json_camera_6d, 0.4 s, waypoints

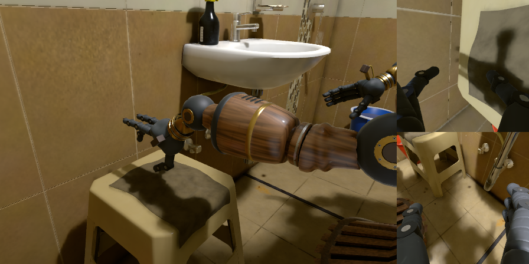R 504 -91 940, -85 51 15, -13 -47 87, 126, tips 0 -75 145, 23 74 147, 0 74 147, -23 74 147. L -135 56 728, -59 41 70, 50 86 -9, 75, tips 0 47 145, 23 -102 129, 0 -45 147, -23 -103 129. Camera 881, 3 -91 -41
{"right": {"position": [0.504, -0.091, 0.940], "rotation": [-0.517, -0.716, -0.470, -0.134, -0.474, 0.870], "gripper": 0.126, "thumb": [0.000, -0.075, 0.145], "index": [0.023, 0.074, 0.147], "middle": [0.000, 0.074, 0.147], "ring": [-0.023, 0.074, 0.147]}, "left": {"position": [-0.135, 0.056, 0.728], "rotation": [0.636, -0.298, 0.712, 0.502, 0.861, -0.088], "gripper": 0.075, "thumb": [0.000, 0.047, 0.145], "index": [0.023, -0.102, 0.129], "middle": [0.000, -0.045, 0.147], "ring": [-0.023, -0.103, 0.129]}}

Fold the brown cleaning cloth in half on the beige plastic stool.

{"right": {"position": [0.504, -0.091, 0.940], "rotation": [-0.517, -0.716, -0.470, -0.134, -0.474, 0.870], "gripper": 0.126, "thumb": [0.000, -0.075, 0.145], "index": [0.023, 0.074, 0.147], "middle": [0.000, 0.074, 0.147], "ring": [-0.023, 0.074, 0.147]}, "left": {"position": [-0.175, 0.060, 0.752], "rotation": [0.636, -0.301, 0.711, 0.501, 0.862, -0.083], "gripper": 0.076, "thumb": [0.000, 0.048, 0.145], "index": [0.023, -0.102, 0.129], "middle": [0.000, -0.046, 0.147], "ring": [-0.023, -0.103, 0.129]}}
